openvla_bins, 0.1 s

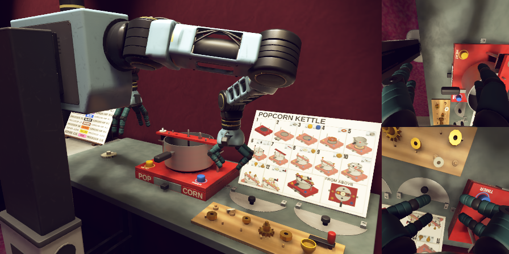R 128 132 905, 2 97 25, -94 -7 34, 43, tips 19 -30 114, 19 30 114, -19 30 114, -19 -30 114. L -218 -2 1025, 1 97 25, 58 -21 79, 112, tips 19 66 131, 19 -66 131, -19 -66 131, -19 66 131. Base. Camera 1301, -1 -97 -25

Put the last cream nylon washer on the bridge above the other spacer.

128 139 121 128 117 125 100 128 128 128 128 128 128 128 128 128 128 128 128 128 128 128 128 128 128 255 128 128 128 128 128 128 128 128 128 128 128 128 128 128 128
